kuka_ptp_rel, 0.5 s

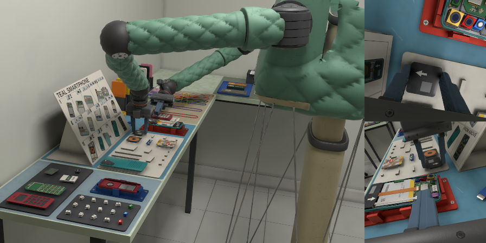R joints 44 61 -78 102 146 -42 77, 630 -204 63, -1 94 -34, 100 1 0, 0. L joints 85 22 -121 103 76 -52 -4, 657 -37 25, 0 -12 -99, -100 0 0, 47. Torso joints 832. Base. Camera 93 1714 723, 20 -92 -33, -97 -23 7

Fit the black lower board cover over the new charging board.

R: PTP_REL {A1 -0.04, A2 0.00, A3 0.04, A4 -0.06, A5 0.06, A6 -0.07, A7 -0.07}
L: PTP_REL {A1 1.46, A2 -4.75, A3 1.48, A4 -0.17, A5 2.44, A6 -1.85, A7 3.30}
L: GRIP(36.8)
